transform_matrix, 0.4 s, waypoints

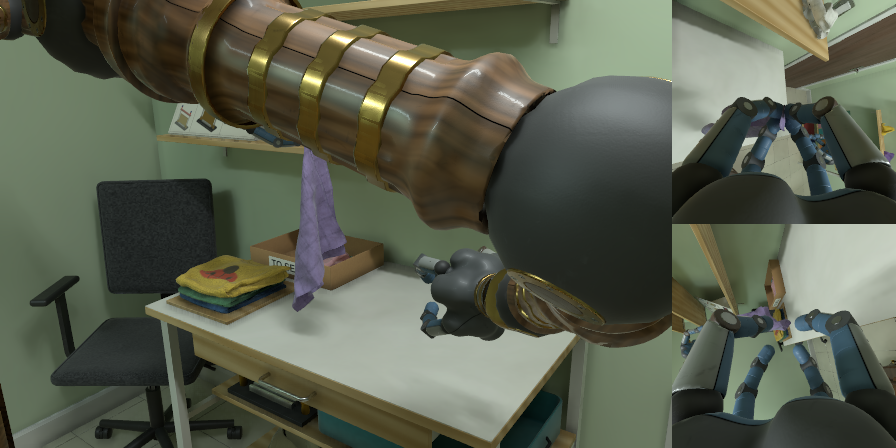R 563 -337 249, 63 70 -34, -69 29 -67, 49, tips 0 -34 179, 35 0 179, 0 34 179, -35 0 179. L 711 60 469, 58 -60 -56, 51 -27 81, 1, tips 0 11 175, 11 1 174, 2 -9 174, -10 0 174. Base. Camera -219 -731 617, 76 59 -28, 61 -79 -4
right matrix: 0.367 -0.686 0.628 0.563 -0.655 0.289 0.698 -0.337 -0.661 -0.668 -0.343 0.249; gripper: 0.049; thumb: 0.000 -0.034 0.179; index: 0.035 0.000 0.179; middle: 0.000 0.034 0.179; ring: -0.035 0.000 0.179
left matrix: 0.636 0.514 0.575 0.711 0.756 -0.268 -0.596 0.060 -0.152 0.815 -0.560 0.469; gripper: 0.001; thumb: 0.000 0.011 0.175; index: 0.011 0.001 0.174; middle: 0.002 -0.009 0.174; ring: -0.010 0.000 0.174
base: 0.000 0.000 0.000

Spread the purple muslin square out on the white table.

right matrix: 0.367 -0.686 0.629 0.563 -0.655 0.290 0.698 -0.337 -0.661 -0.668 -0.342 0.249; thumb: 0.000 -0.035 0.179
left matrix: 0.693 0.331 0.640 0.714 0.717 -0.403 -0.569 0.060 0.069 0.853 -0.517 0.472; gripper: 0.000; thumb: 0.000 -0.003 0.165; index: -0.013 0.000 0.157; middle: 0.000 0.013 0.157; ring: 0.012 0.000 0.158
